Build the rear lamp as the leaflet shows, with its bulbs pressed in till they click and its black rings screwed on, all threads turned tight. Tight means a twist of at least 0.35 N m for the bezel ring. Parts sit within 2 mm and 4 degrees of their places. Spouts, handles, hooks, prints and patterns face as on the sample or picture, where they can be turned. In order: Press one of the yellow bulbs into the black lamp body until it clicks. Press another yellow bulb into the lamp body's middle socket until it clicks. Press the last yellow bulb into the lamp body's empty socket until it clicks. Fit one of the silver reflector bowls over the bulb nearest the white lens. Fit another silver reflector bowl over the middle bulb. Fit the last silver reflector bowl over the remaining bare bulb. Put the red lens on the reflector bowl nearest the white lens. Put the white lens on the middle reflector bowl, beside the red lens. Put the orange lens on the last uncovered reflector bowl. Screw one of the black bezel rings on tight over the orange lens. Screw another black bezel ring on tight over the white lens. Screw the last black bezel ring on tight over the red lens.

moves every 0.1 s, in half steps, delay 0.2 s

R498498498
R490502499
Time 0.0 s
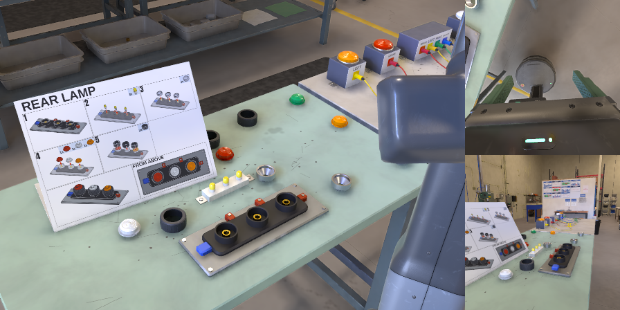C537 R617641436500600500596500473110e567550365

R478508502
R455520507
R431530511
R413536516
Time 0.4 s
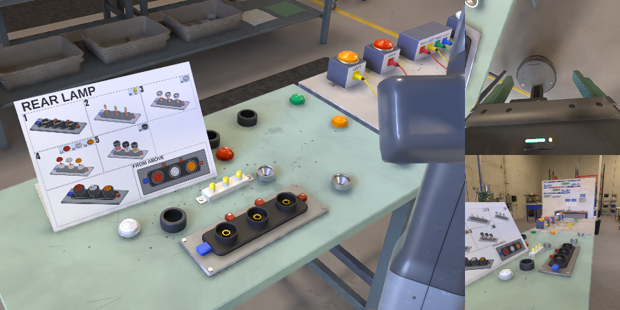C537 R612644437500600500596500473110e565550365

R404540517
R403542515
R403542515
R402542517
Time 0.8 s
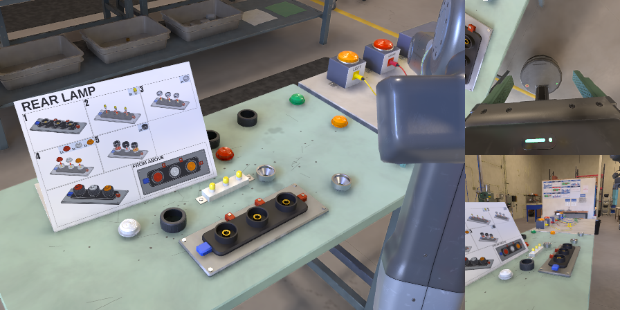C537 R593652440500600500596500473110e561550365

R404542517
R405542515
R403544515
R406542517
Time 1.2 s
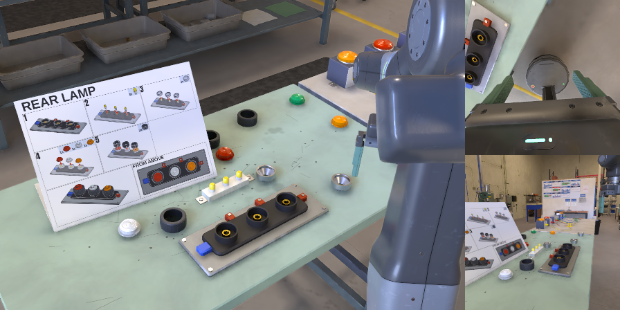C537 R572661444501600500596499473110e556551369

R411540515
R427530513
R451520508
R476510504
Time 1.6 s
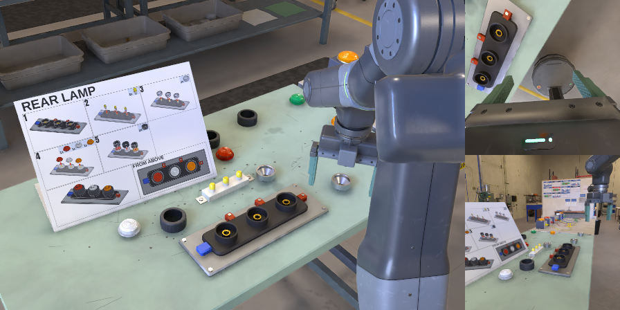C537 R553670447501600500596499473110e550553376

hold
R500500498
hold
hold
hold
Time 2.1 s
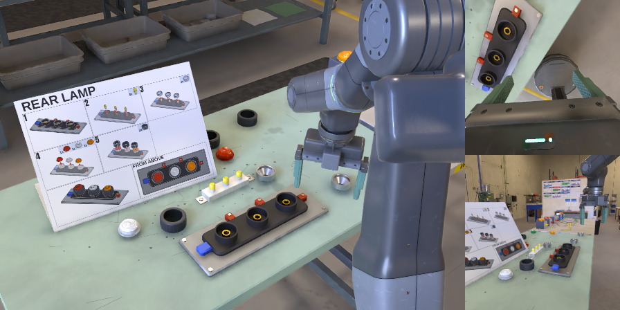C537 R550671448500600500596500473110e548553377

hold
R502498496
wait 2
R500498498
hold
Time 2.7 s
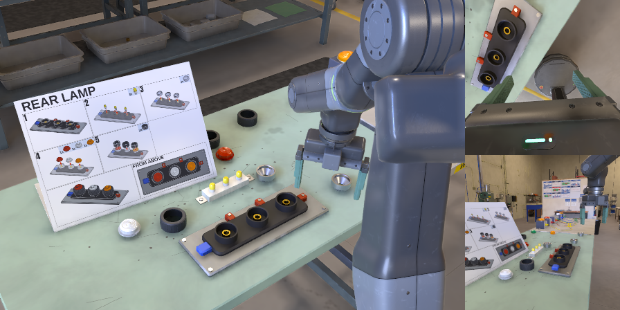C537 R550671448500600500596500473110e549553377

B501500501
B506497507
B515492519
B525487532
B535483544
B543479554
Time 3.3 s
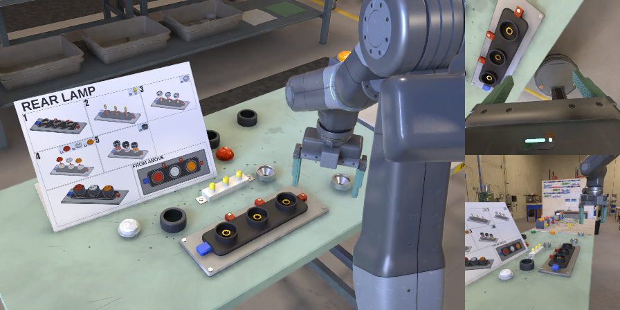C537 R548671451500600500597500476110e550553381

B550476562
B555475569
B559474574
B561473577
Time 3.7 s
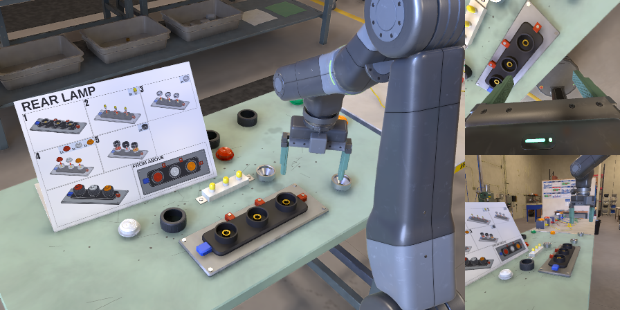C537 R542671465500600500600500493110e555553398

B561472577
B559473574
B556474570
B551477563
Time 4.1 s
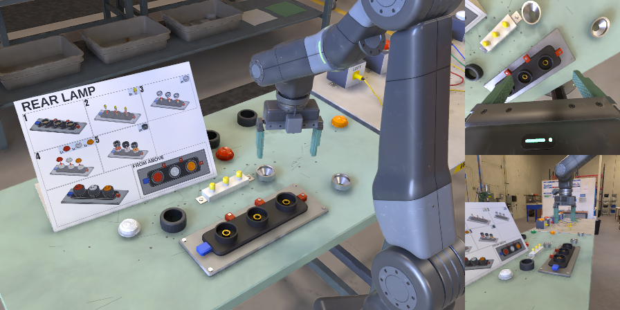C537 R528671482500600500599500516110e557553419

B544479555
B535483545
B526487534
B516492521
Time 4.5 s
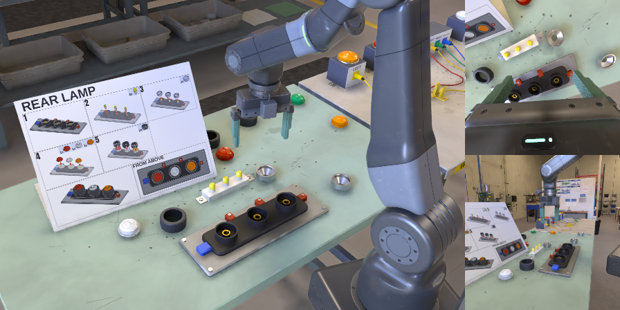C537 R515671494500600500594500533110e554553435

B507496509
hold
hold
hold
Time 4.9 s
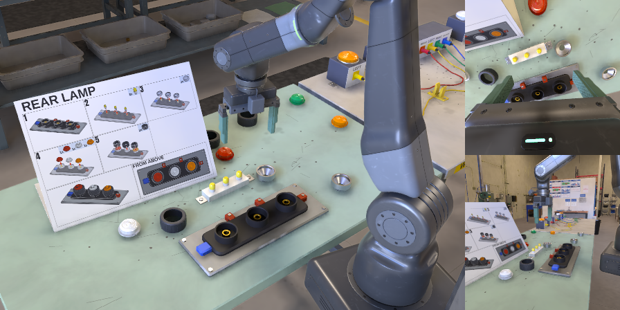C537 R511671496500600500592500538110e554553439

hold
hold
hold
R491512495500496500460
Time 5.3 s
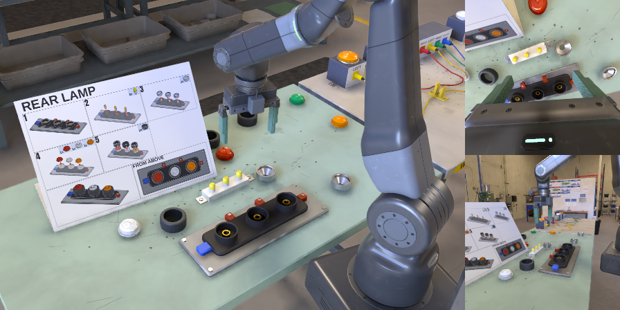C537 R511671496500600500592500538110e554553439

R475528488500490500460
R454550482500482500460
R437568477500476500460
R428578475500474500460
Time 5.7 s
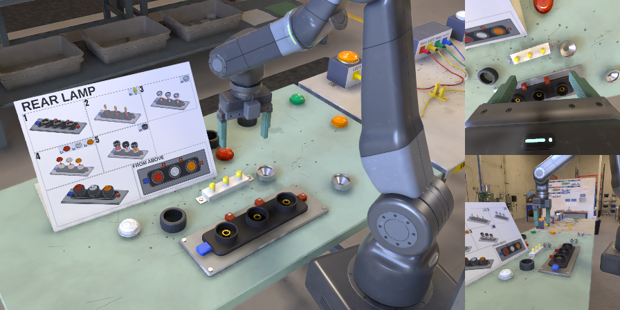C537 R506677494500600500589500545074e548555441

R431578475501476501476
R451562480501482501500
R474540487500490503500
R491518495500496503500
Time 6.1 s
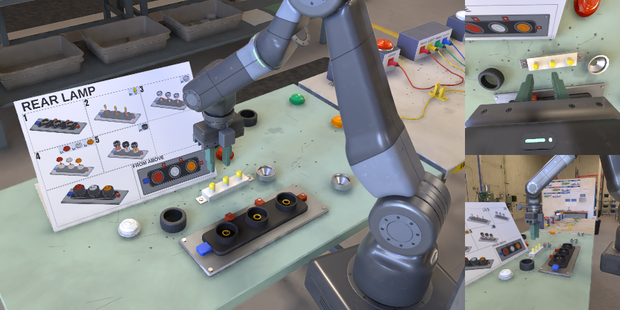C537 R491693489501600500580499559033e532563445

R499504499
hold
hold
R503518500
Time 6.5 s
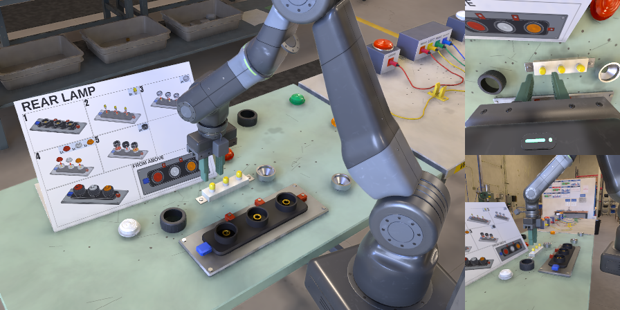C537 R490696488500600500579500561033e530565446

R504536498
R504544498
R503536500
R503522500
hold
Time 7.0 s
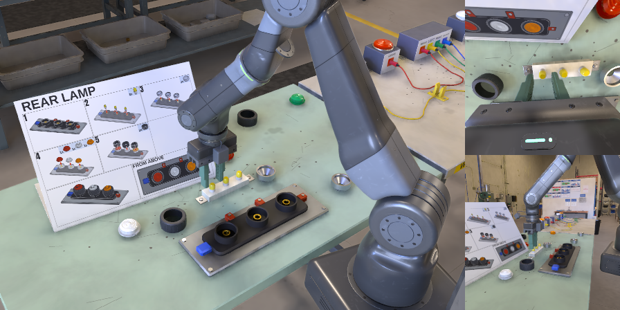C537 R490703488500600500579500561033e525569449

hold
hold
R501498499500500500477
hold
hold
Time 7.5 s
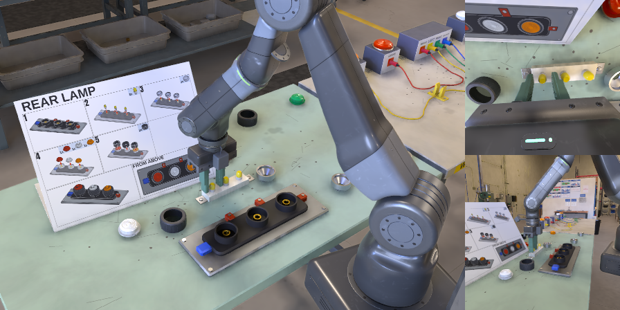C537 R490705488500600500579500561033e524569449

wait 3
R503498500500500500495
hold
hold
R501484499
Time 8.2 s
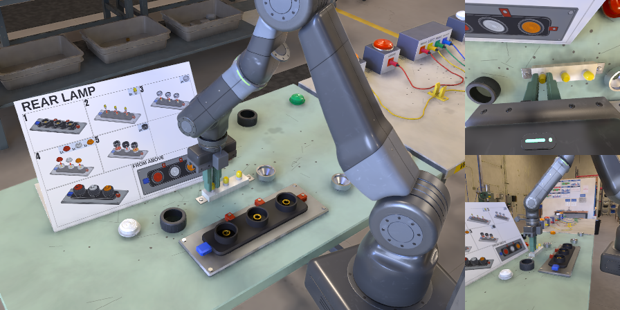C537 R490705488500600500579500561013e524569449

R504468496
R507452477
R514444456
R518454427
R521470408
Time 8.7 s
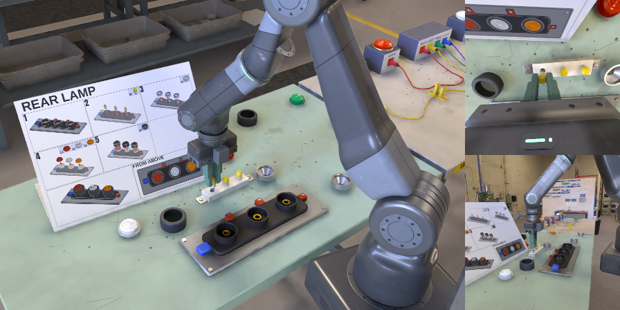C537 R491698485500600500579500561015e531564444

R525484398499500499504
R527492397
R525500401
R523504410
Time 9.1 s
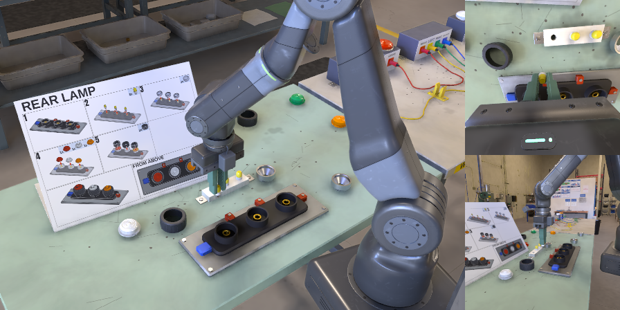C537 R495692466501600500579499561013e538557431

R517510437
R510514466
R505510486499500501500
hold
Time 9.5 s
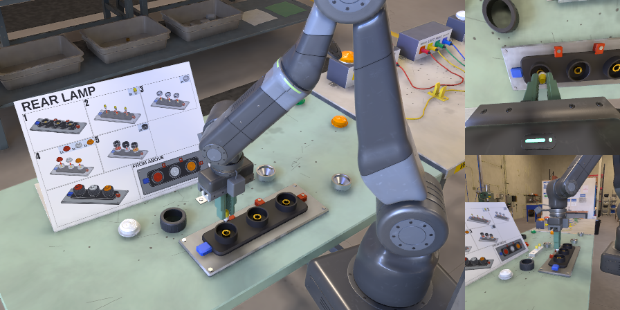C537 R499693449501600500579499561014e539556424

hold
R501500501
hold
hold
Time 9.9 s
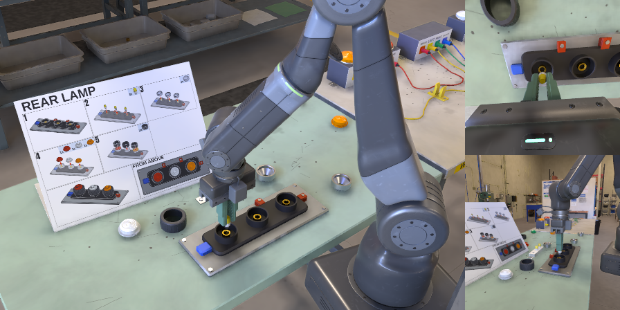C537 R499694448500600500579500561014e539556424

R500512500
R500524500
R500526500
R503522500
R503522500
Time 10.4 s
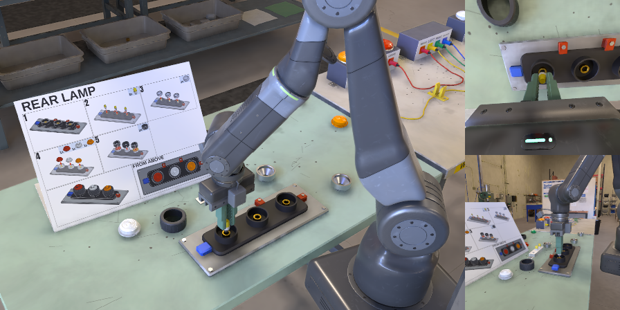C537 R499698448500600500579500561014e535558425

R503524500
R501522501
R503528500
hold
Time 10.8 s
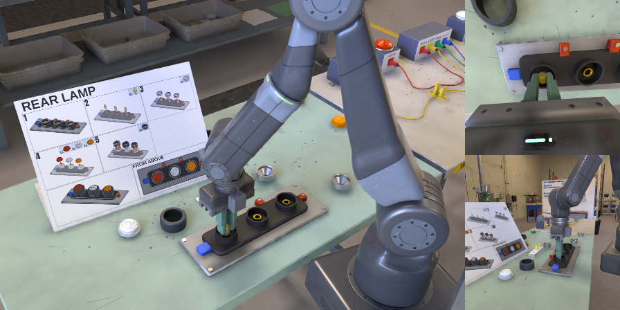C537 R499701448500600500579500561014e532559426

hold
R503520500
R503512500
R503504500
R503496500
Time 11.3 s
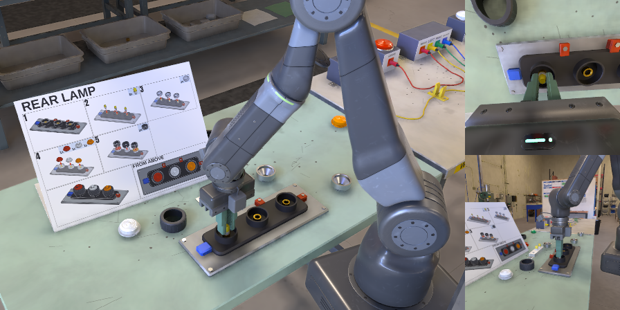C537 R499701448500600500579500561014e533559426

R503494500
hold
hold
R501494499500500500513
hold
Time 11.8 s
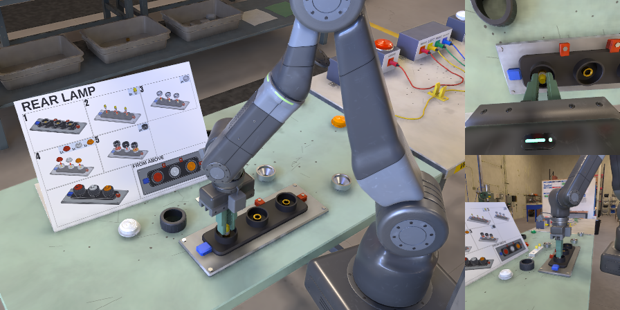C537 R499701448500600500579500561014e533559425

hold
hold
hold
hold
hold
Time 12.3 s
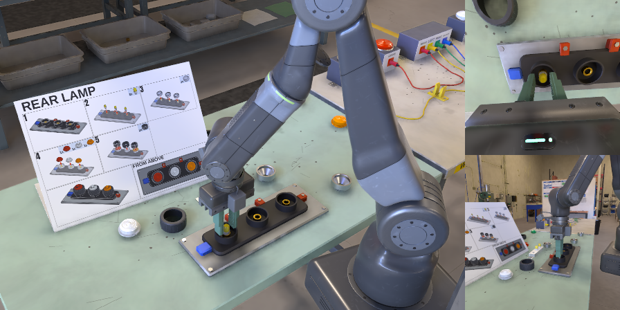C537 R499700448500600500579500561027e533559425

hold
R501484501
R502468507
R503458532
R501460561500500500506
R500476589
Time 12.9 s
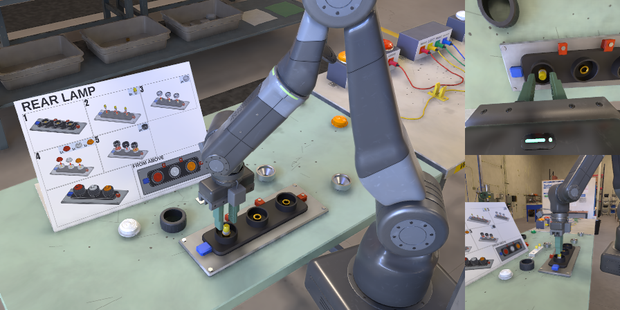C537 R499695451500600500579500561027e539556426

R500494606
R499504613
R499508613
R499514610
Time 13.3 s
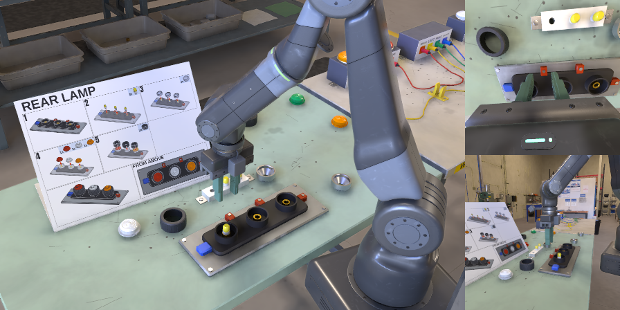C537 R499692472500600499579500561033e538558436

R500518600
R500522571
R502522540
R502514515
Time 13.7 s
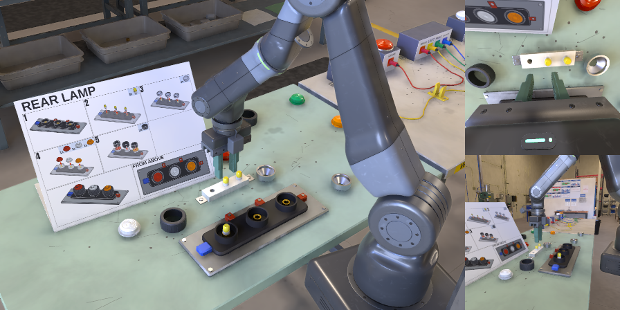C537 R498696493500600499579500561033e534564449

hold
hold
hold
hold
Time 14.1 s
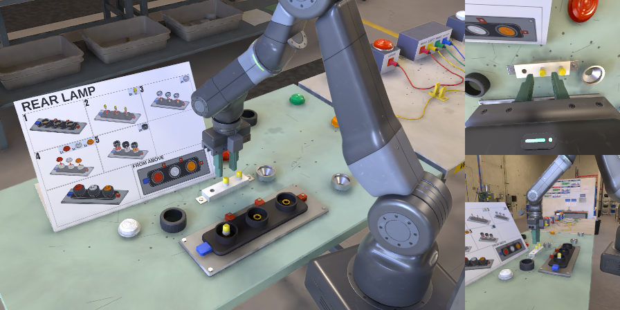C537 R498698495500600500579500561033e532565451

hold
hold
R500498497
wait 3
R504514498
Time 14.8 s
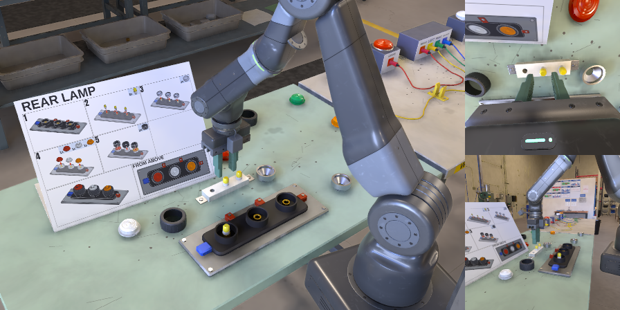C537 R498697495500600500579500561033e532565450

R506530500
R504536501
R503530500
R503518497
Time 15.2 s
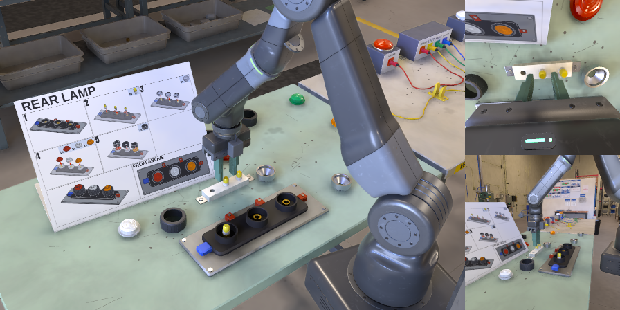C537 R498703495500600500579500561033e530568453

hold
hold
hold
R503498500500500500477
hold
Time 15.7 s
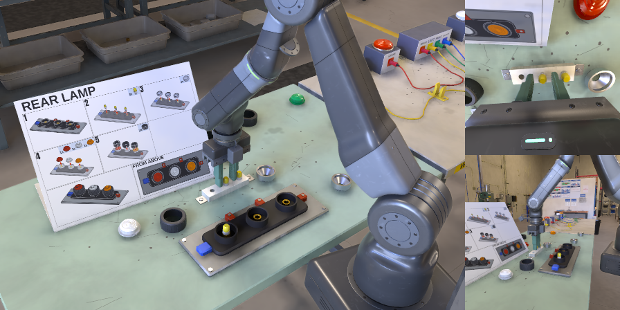C537 R498705495500600500579500561033e528569454

hold
hold
hold
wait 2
R501498499500500500495
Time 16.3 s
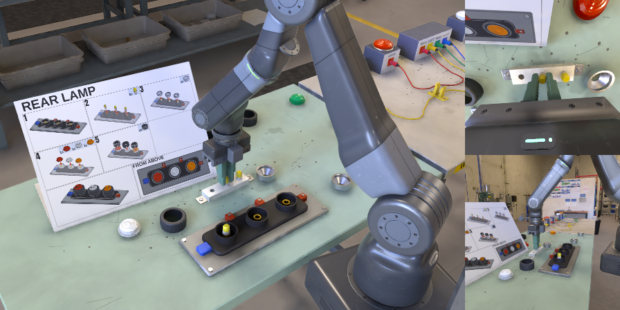C537 R498705495500600500579500561013e528569454

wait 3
R503486500
R503472497
R511454483
R521446465
R534454442
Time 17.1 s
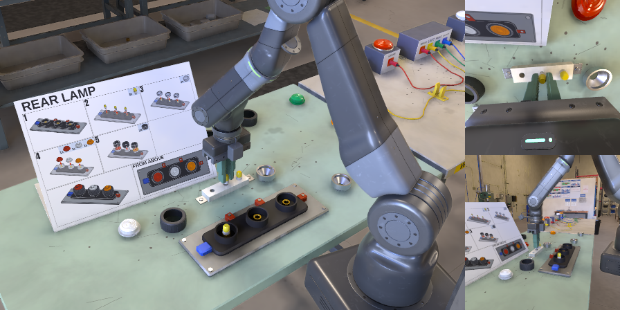C537 R499701494500600500579500561013e532566451

R545470422
R550484413
R550492413
R549498417
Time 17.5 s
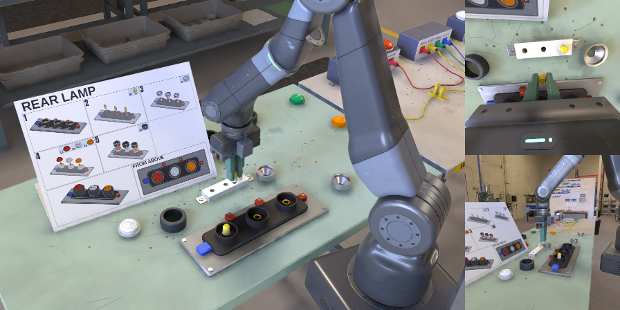C537 R506693481500600500579500561013e542557439

R545504424
R532510448
R519512471
R508508488
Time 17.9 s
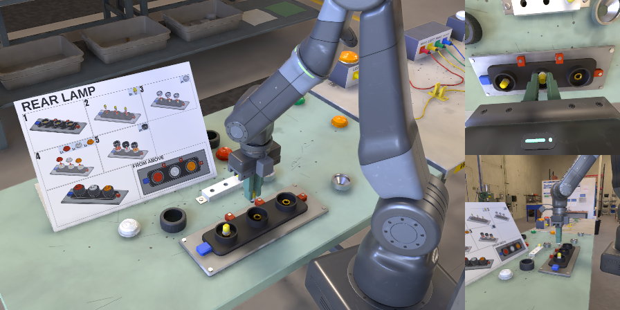C537 R516693464500600500579500561013e547554431

hold
hold
hold
hold
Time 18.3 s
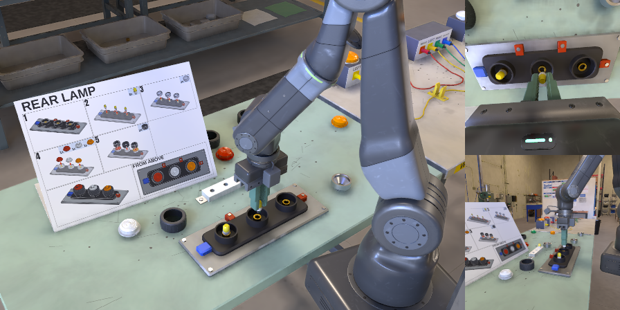C537 R517695462500600500579500561013e547554431

hold
R500500500
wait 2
R501500501
hold
R500502500
R501512499
R501522499
R503524500
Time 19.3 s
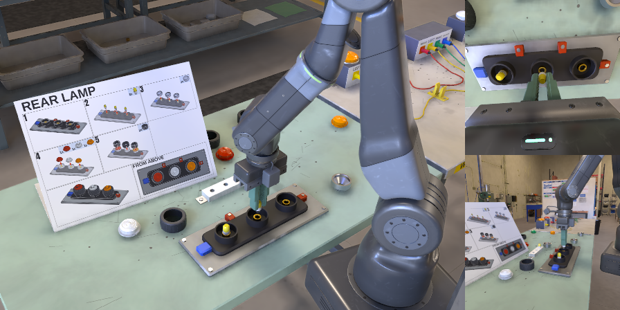C537 R517695462500600500579500561013e545554432

R501522501
R503522500
R501520499
R501522499
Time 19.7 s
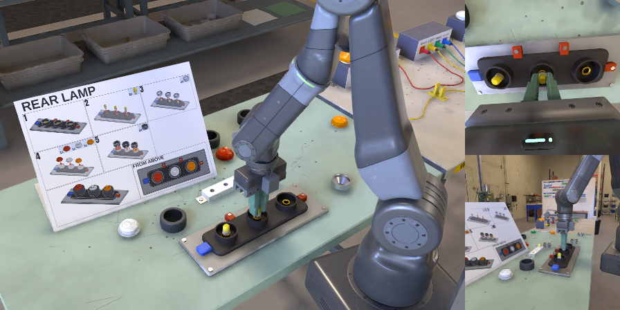C537 R517701462500600500579500561013e540557434

R503528500
hold
hold
R503520500
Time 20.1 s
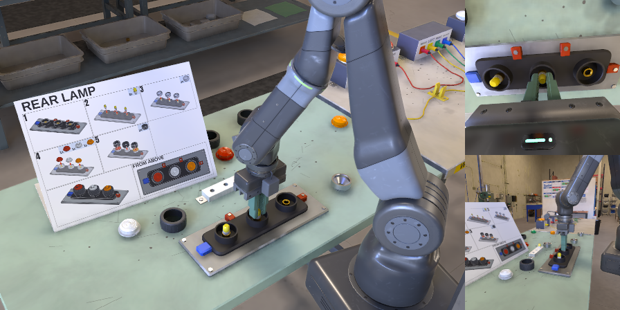C537 R517701462500600500579500561013e539557434

R503512500
R503504500
R503496500
hold
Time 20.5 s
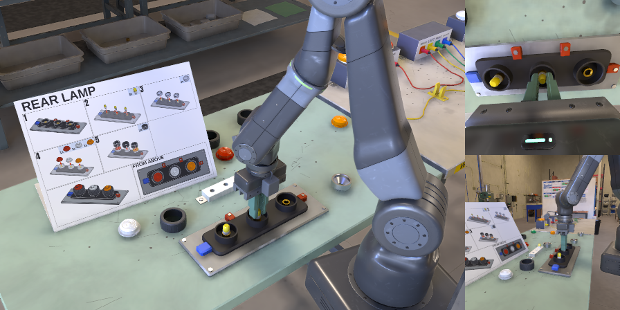C537 R517701462500600500579500561013e540557434

hold
R503494500500500500513
hold
hold
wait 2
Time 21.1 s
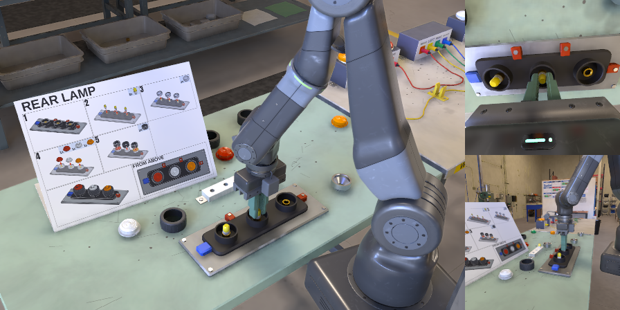C537 R517701462500600500579500561022e540557434

R500500500
hold
hold
hold
R501486501
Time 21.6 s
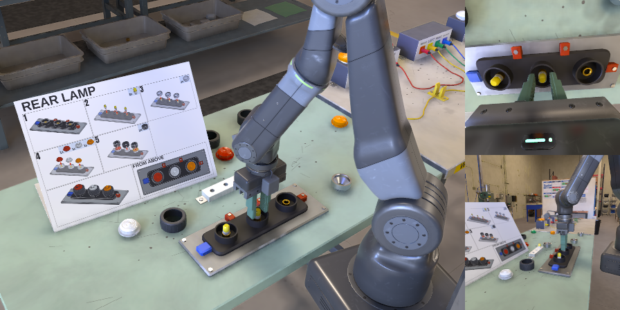C537 R517700462500600500579500561026e540557434

R500472503
R497462521
R491462546500500500507
R482476573
R477492590
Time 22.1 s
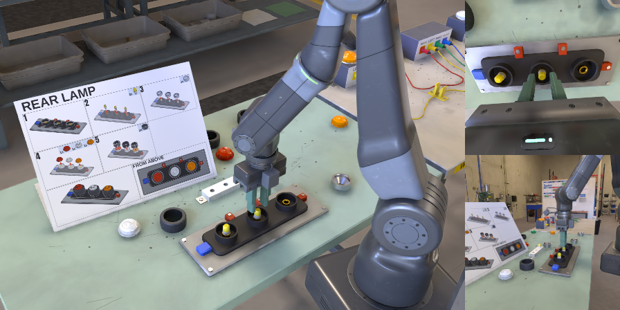C537 R516694465500600500579500561026e547554433

R476504600
R475508602
R477512596
R480516584
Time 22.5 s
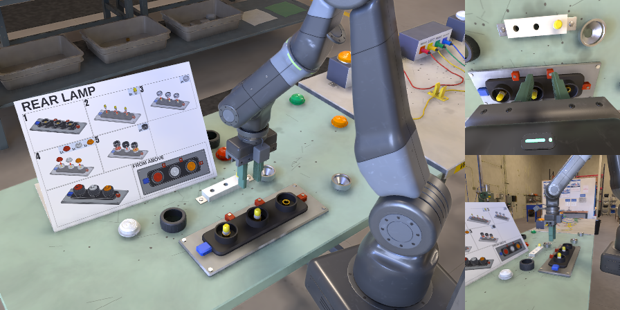C537 R511693484500600499579500561033e542559445

R486520560
R493518534
R499510513
hold
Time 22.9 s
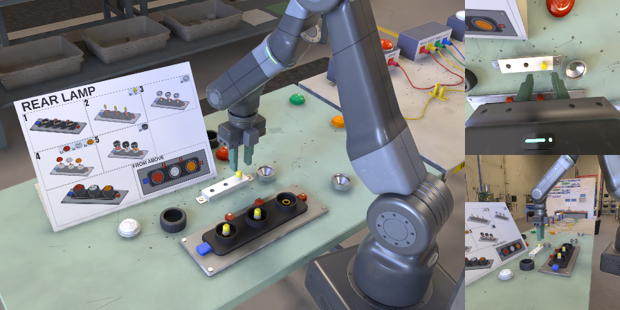C537 R507697500500600499579500561033e537564454

hold
hold
hold
hold
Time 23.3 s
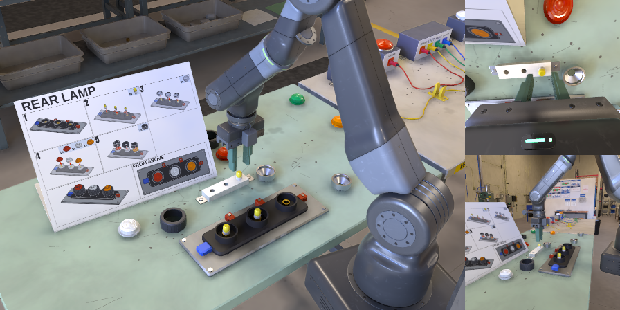C537 R507698501500600500579500561033e536565454

R501498496
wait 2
R503498500
hold
R503506500
R501522499
R501534499
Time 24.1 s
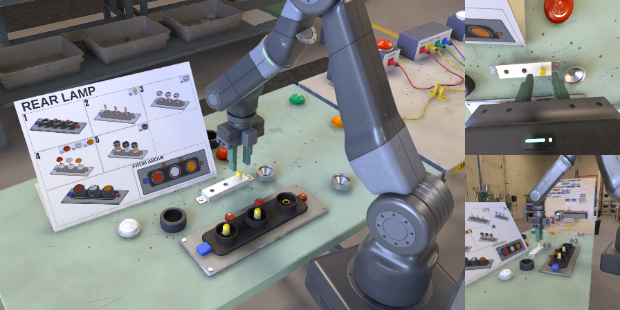C537 R507697501500600500579500561033e536565455

R501534499
R503524500
hold
hold
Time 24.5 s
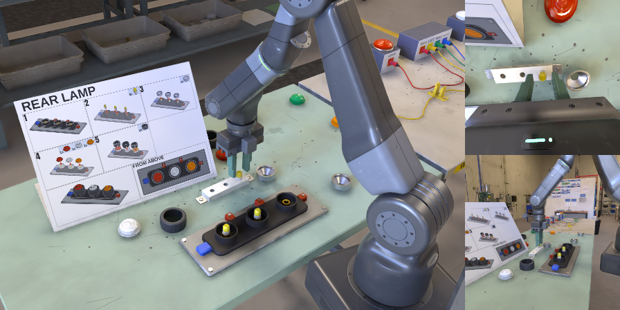C537 R507704501500600500579500561033e532568458

R503498497
hold
R501498499501500501477
hold
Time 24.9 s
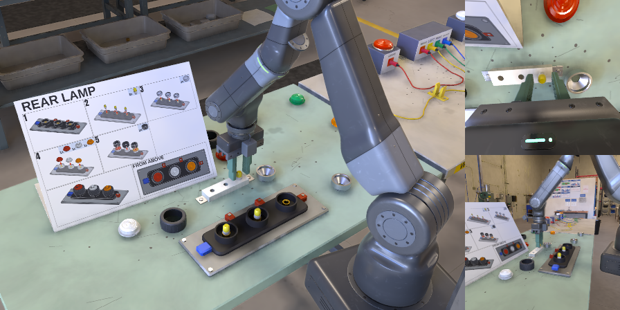C537 R507705501500600500579500561033e532568458

R501498499500500500500
hold
R501500499500500500495
hold
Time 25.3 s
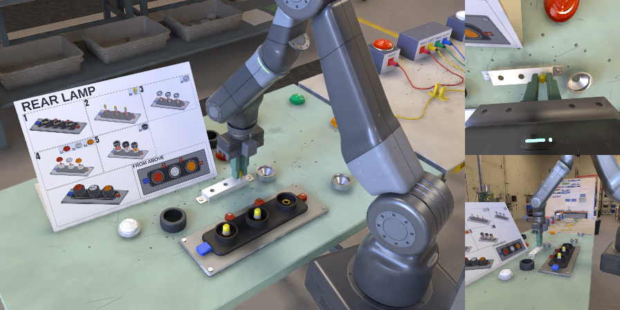C537 R507705501500600500579500561014e532568458

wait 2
R501486499
R506472497
R515454487
R530446473
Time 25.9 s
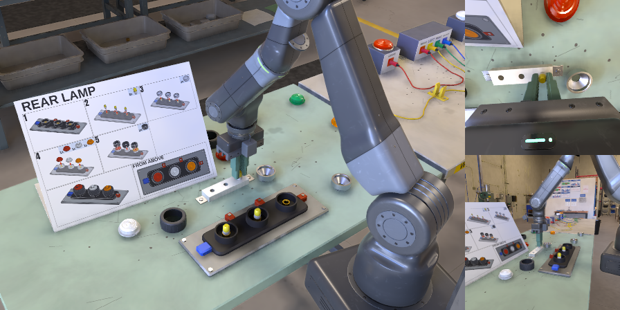C537 R507703501500600500579500561013e534567456

R550454454
R567470439
R573484432
R575492430
